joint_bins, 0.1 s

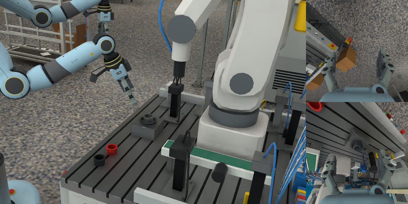R joints 24 10 94 8 -91 8, 581 -317 164, 44 -5 -90, 14 99 1, 104. L joints 53 0 62 0 -115 0, 615 241 242, 0 0 -100, 0 100 0, 104. Torso joints 527. Camera 222 -1386 661, 35 84 -42, 93 -37 5

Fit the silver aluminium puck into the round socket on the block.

127 129 132 129 125 128 255 128 128 128 128 128 128 255 128
